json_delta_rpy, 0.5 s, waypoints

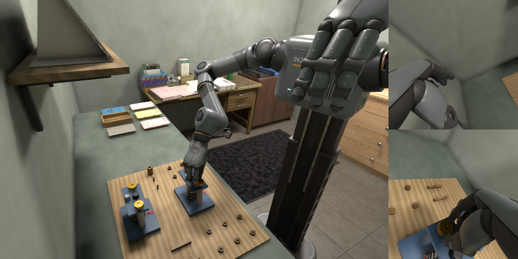R 522 -153 150, -1 1 -100, 94 35 -1, 16, tips 17 32 123, 26 70 125, 6 59 122, -14 42 56. L 579 180 586, 0 0 -100, -100 -1 0, 96, tips 17 13 122, 29 -106 123, 6 -107 125, -18 -107 121. Base. Camera 918 281 674, -57 -66 -48, -76 65 1

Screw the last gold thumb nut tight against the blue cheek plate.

{"right": {"position": {"x": -4.6, "y": -0.1, "z": 0.6}, "rotation": {"roll": 0.0, "pitch": -0.3, "yaw": -62.4}, "grip": 0.00, "thumb": {"thumb_x": 0.8, "thumb_y": 11.8, "thumb_z": -3.5}, "index": {"index_x": -0.9, "index_y": -11.0, "index_z": -2.6}, "middle": {"middle_x": 0.0, "middle_y": -2.0, "middle_z": 0.0}, "ring": {"ring_x": 0.2, "ring_y": -0.7, "ring_z": 0.7}}, "left": {"position": {"x": 0.6, "y": -1.5, "z": -0.9}, "rotation": {"roll": 0.3, "pitch": 0.1, "yaw": -0.6}}, "base": {"forward": 0.0, "left": 0.0, "turn_left": -0.1}}
